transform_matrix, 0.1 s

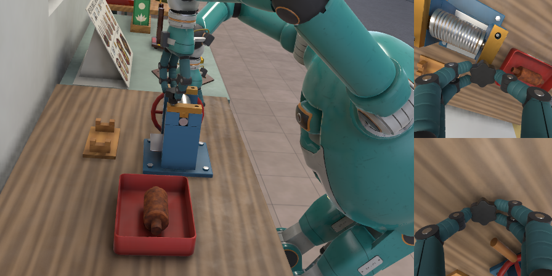R 445 -233 29, 1 1 -100, -77 64 0, 30, tips 0 -23 144, 12 24 146, -12 23 146. L 503 58 211, 1 1 -100, -36 93 0, 30, tips 0 23 144, 12 -23 146, -12 -23 146. Base. Camera 580 1059 590, -15 -89 -44, -99 10 12
right matrix: -0.644 -0.765 0.005 0.445 -0.765 0.644 0.005 -0.233 -0.008 -0.001 -1.000 0.029; gripper: 0.030; thumb: 0.000 -0.023 0.144; index: 0.012 0.024 0.146; middle: -0.012 0.023 0.146
left matrix: -0.933 -0.360 0.010 0.503 -0.360 0.933 0.006 0.058 -0.011 0.002 -1.000 0.211; gripper: 0.030; thumb: 0.000 0.023 0.144; index: 0.012 -0.023 0.146; middle: -0.012 -0.023 0.146
base: 0.000 0.000 0.000

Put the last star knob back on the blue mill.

right matrix: -0.644 -0.765 0.005 0.445 -0.765 0.644 0.006 -0.233 -0.008 0.000 -1.000 0.037; gripper: 0.015; thumb: 0.000 0.007 0.130; index: 0.012 -0.001 0.137; middle: -0.012 -0.002 0.137
left matrix: -0.999 0.042 0.003 0.503 0.042 0.999 0.002 0.058 -0.002 0.003 -1.000 0.210; gripper: 0.015; thumb: 0.000 -0.007 0.131; index: 0.012 0.001 0.137; middle: -0.012 0.002 0.137
